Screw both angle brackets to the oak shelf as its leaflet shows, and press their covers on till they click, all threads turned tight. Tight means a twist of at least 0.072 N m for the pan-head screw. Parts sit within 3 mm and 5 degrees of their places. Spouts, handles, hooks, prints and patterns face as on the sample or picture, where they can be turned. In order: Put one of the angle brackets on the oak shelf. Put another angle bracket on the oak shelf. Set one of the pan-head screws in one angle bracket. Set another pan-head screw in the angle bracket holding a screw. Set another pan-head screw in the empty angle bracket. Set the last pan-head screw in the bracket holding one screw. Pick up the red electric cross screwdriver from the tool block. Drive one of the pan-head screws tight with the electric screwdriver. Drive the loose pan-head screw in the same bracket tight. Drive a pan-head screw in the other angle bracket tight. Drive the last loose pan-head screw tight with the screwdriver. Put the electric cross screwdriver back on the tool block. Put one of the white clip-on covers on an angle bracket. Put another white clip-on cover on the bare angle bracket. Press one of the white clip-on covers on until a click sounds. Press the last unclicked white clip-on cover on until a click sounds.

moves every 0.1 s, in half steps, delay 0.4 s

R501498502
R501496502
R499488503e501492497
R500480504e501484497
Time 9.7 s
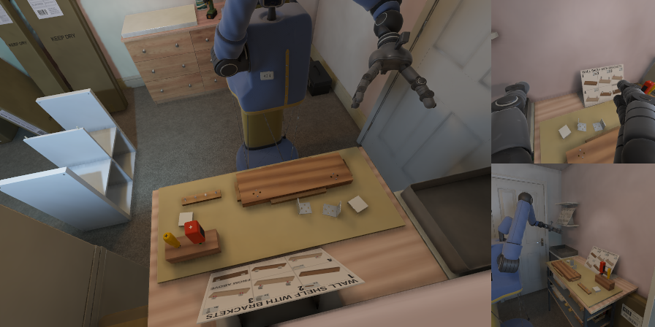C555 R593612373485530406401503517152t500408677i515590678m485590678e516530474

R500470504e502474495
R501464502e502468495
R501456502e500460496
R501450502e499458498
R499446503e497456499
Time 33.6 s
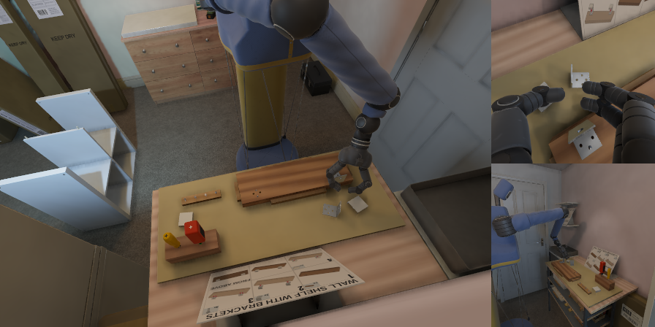C555 R580705350481580443405500532026t500475659i515524660m485524660e523557386

R501498504499498498500
hold
R501498502500500500500
hold
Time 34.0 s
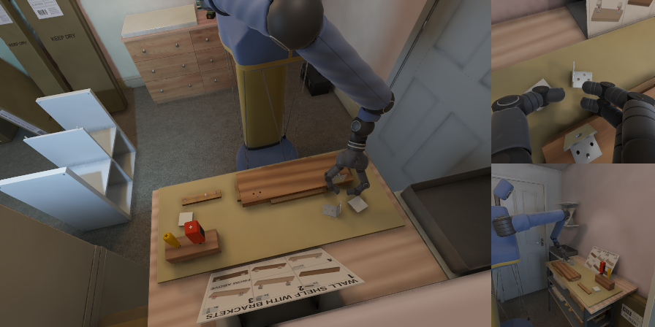C555 R580707350482580442404499528026t500475659i515524660m485524660e522559385

hold
hold
hold
R501498502
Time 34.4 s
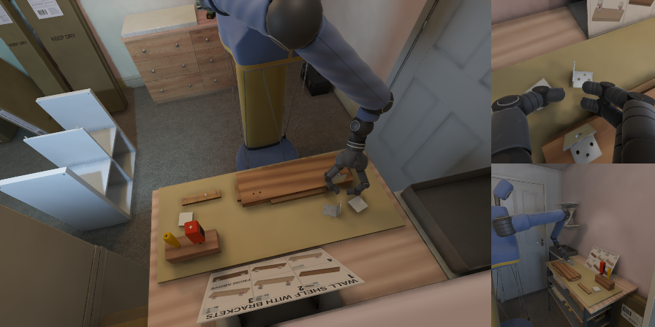C555 R580707350483580442404500528026t500475659i515524660m485524660e522559385

hold
hold
hold
hold
R503498503
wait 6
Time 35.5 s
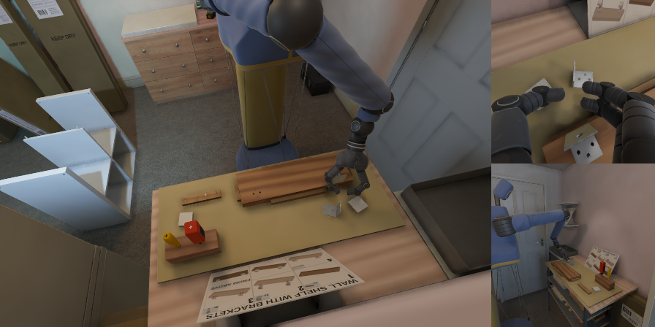C555 R580708350483580442404500528026t500475659i515524660m485524660e522560385

R499500498
R497504493t500505500i500495500m500495500
R494514485499500498500t500503499i500498499m500498499
R491520478t500508496i500494497m500493497e476538483
R488526470t500500499i500498499m500498499e463556476
R488532468t500505497i500494498m500494498e469554480
R490530469t500499502i500500501m500500501
R493526477t500502500i500498500m500498500
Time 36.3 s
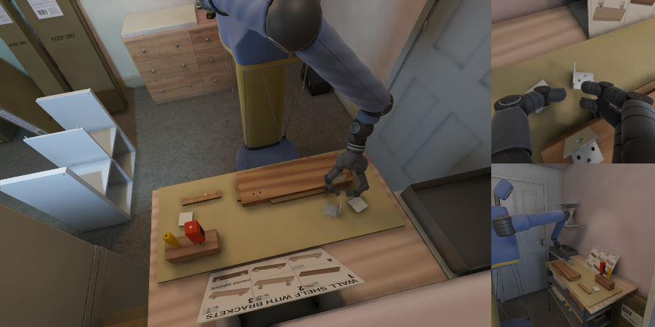C555 R579710348484580442404500528020t500478658i515521660m485521660e520563383

R497516482t500498503i500502502m500502502e486528492
R498512490t500499501e481534490
R498506494e479530491
R499502498t500499500e482528492
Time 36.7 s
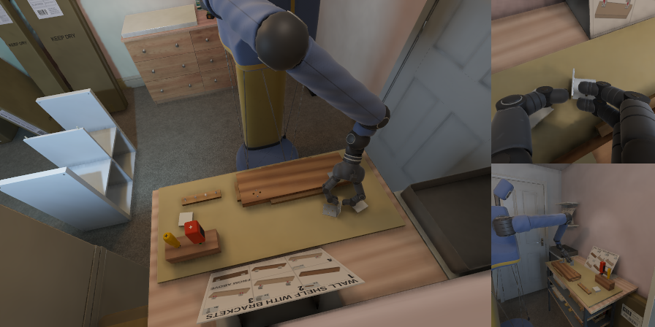C555 R577717341483580442404500528013t500482657i515517659m485517659e515571380

hold
hold
hold
R501498502t500505500i500495500m500495500
